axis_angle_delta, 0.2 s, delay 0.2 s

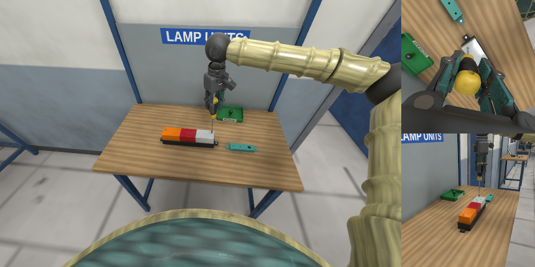R 671 6 255, 2 0 -100, -61 79 -1, 32. Camera 129 8 656, 68 7 -73, 10 -99 0

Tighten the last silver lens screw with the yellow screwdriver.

position: 0.1 0.1 -0.4; rotation: 0.00 0.01 -1.00 46.6; gripper: 2.3
